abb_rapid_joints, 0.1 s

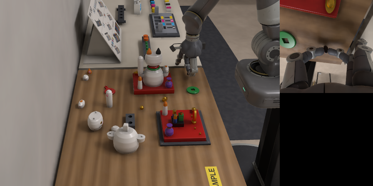R joints -1 7 -31 141 -4 37 39, 352 -163 24, 1 -2 -100, 14 -99 2, 9, tips 0 -19 158, 30 103 173, 0 14 160, -30 94 176. Torso joints 643. Base. Camera 647 1365 904, -3 -84 -54, -100 4 0
MoveAbsJ [-1.0,7.5,-30.6,140.6,-4.1,37.4,38.6], vmax, fine, tool0;
g_MoveTo 9.0;
Set_thumb [0.0,-18.5,158.0];
Set_index [30.3,103.1,173.4];
Set_middle [0.0,13.7,160.1];
Set_ring [-30.3,94.2,175.9];
Set_torso [643.2];
Set_base [0.0,0.0,0.0];

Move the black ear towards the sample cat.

MoveAbsJ [-0.8,8.6,-30.3,140.3,-3.3,37.1,38.1], vmax, fine, tool0;
g_MoveTo 0.0;
Set_thumb [0.0,-14.9,156.6];
Set_index [30.3,108.6,169.8];
Set_middle [0.0,7.7,157.0];
Set_ring [-30.3,94.3,175.8];
